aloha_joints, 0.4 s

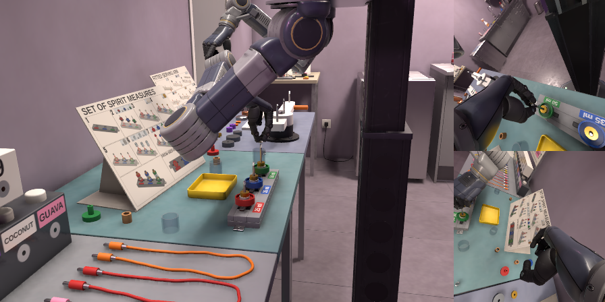R joints 74 73 -53 106 102 -98 -27, 392 -271 313, 0 0 -100, 50 86 0, 17, tips 17 24 106, 17 70 107, 6 44 74, -10 40 66, -21 39 60. L joints 27 52 -88 119 81 -81 -42, 208 -25 141, 0 0 -100, 63 78 0, 4, tips 14 -37 124, 23 -54 125, 6 -57 125, -10 -43 56, -22 -42 51. Torso joints 657. Base. Camera -16 1117 447, 26 -92 -28, -96 -26 -4
[0.477, 0.913, -1.539, 2.069, 1.422, -1.407, -0.727, 0.04, 0.014, -0.037, 0.124, 0.023, -0.054, 0.125, 0.006, -0.057, 0.125, -0.010, -0.043, 0.056, -0.022, -0.042, 0.051, 1.283, 1.265, -0.918, 1.858, 1.777, -1.709, -0.473, 0.18, 0.017, 0.024, 0.106, 0.017, 0.070, 0.107, 0.006, 0.044, 0.074, -0.010, 0.040, 0.066, -0.021, 0.039, 0.060, 0.657, 0.000, 0.000, 0.000]

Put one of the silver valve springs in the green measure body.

[0.483, 0.904, -1.553, 2.064, 1.411, -1.400, -0.734, 0.00, 0.014, -0.046, 0.121, 0.023, -0.049, 0.123, 0.006, -0.052, 0.123, -0.011, -0.043, 0.055, -0.022, -0.042, 0.051, 1.283, 1.265, -0.918, 1.858, 1.777, -1.709, -0.474, 0.19, 0.017, 0.024, 0.107, 0.018, 0.070, 0.107, 0.006, 0.044, 0.074, -0.010, 0.040, 0.065, -0.021, 0.039, 0.059, 0.657, 0.000, 0.000, 0.000]
